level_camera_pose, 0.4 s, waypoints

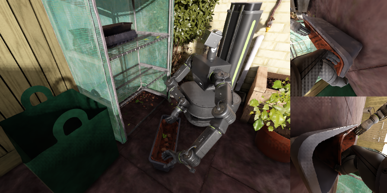R 151 834 830, -71 67 20, -16 12 -98, 0, tips 13 34 104, 17 47 104, 4 44 105, -10 39 102, -23 43 92. L 88 831 473, -80 59 -15, -7 -34 -94, 52, tips 13 -7 104, 17 -72 105, 3 -72 106, -10 -72 102, -24 -73 91. Camera 962, -2 57 82, 100 4 0
R538709457429567520484512402000t500500500i500500500m500500500r500500500l500500500 L522708368420559485493466406052t500500500i500500500m500500500r500500500l500500500

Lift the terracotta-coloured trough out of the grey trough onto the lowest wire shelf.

R537709452429568520484512402000t497515493i499492497m500495497r500499499l500501500 L522708368421559485492466406052t500499500
